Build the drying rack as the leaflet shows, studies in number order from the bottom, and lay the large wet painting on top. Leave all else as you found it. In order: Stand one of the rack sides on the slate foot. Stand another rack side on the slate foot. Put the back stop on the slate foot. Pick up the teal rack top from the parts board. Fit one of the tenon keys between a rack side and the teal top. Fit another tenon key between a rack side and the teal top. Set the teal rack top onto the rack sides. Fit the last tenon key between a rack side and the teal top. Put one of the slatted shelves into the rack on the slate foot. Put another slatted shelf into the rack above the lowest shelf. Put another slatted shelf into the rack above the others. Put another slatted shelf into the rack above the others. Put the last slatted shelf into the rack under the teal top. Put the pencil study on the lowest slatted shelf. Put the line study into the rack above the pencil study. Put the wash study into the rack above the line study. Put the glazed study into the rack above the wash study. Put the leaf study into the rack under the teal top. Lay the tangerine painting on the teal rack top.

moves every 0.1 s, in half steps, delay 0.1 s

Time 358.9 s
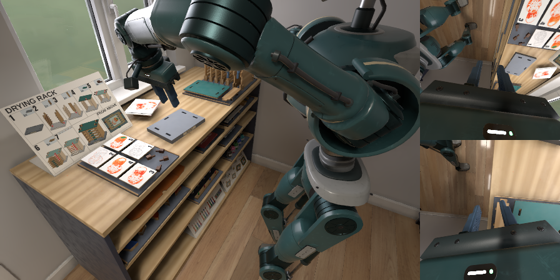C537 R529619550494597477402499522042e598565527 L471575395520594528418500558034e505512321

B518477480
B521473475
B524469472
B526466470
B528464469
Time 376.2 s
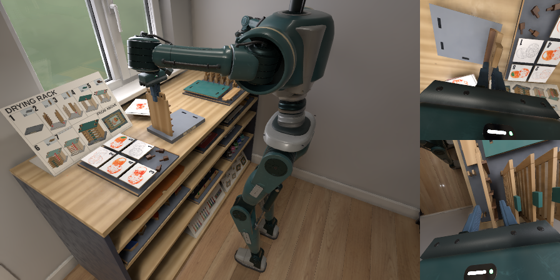C537 R549619629488597480414500551042e603572581 L440615476499600500440500420008e457544405

hold
hold
L500500500
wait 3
L500500500500500500510
L500500500500500500507
hold
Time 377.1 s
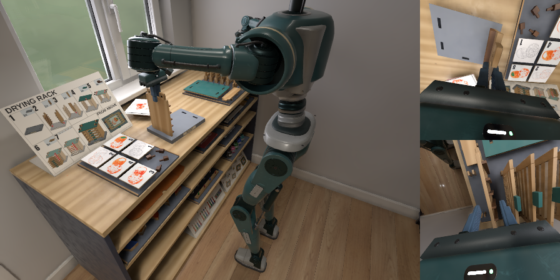C537 R549620629488597480414500551042e603572581 L440615476499600500440499420013e457544405

hold
hold
hold
hold
hold
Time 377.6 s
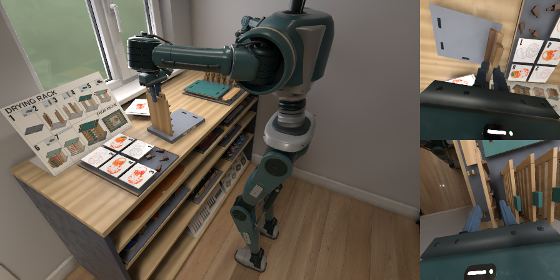C537 R549620629488597480414500551042e603572581 L440615476499600500440500420015e457544405

L500502500
hold
hold
hold
hold
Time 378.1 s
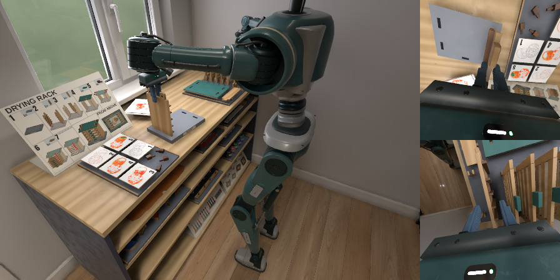C537 R549620629488597480414500551042e603572581 L440615476499600500440500420015e457544405

L500500500500500500513
hold
hold
hold
hold
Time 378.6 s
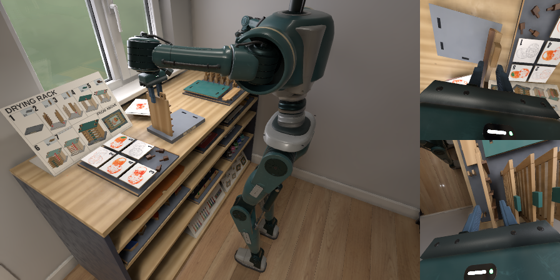C537 R549620629488597480414500551042e603572581 L440615476499600500440500420028e457544405

R500506500 L500494500
R500514500 L500486500
R500526500 L499468499
R497536500 L500452494500496500500
R497544500 L495444482501484499500
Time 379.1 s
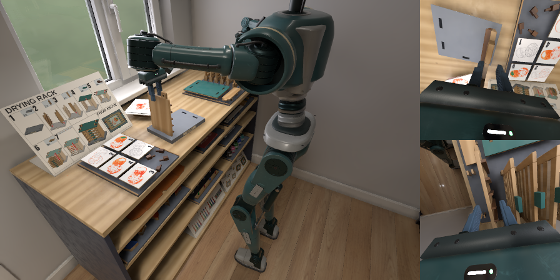C537 R549622629488597480414500551042e603573581 L440613476499600500440500420028e457543405

R497548500499500501500 L490442464503470497500
R500544500 L482452440504450496500
R500534500 L478460423505432494500
R500522500 L478470420505420491500e519490423
R500514500 L481478429507412490500e521494430
